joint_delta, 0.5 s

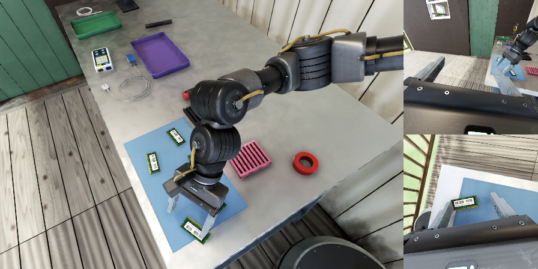R joints 62 22 -63 76 -68 -20 -115, 629 -82 42, 24 44 -86, 88 -47 1, 83. L joints 11 60 -35 134 4 -23 -142, 510 230 232, 83 -55 -7, -55 -79 -26, 110. Torso joints 785. Camera 563 71 581, 9 -59 -80, -99 -12 -3

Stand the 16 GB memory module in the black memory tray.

R481500498546502469540500
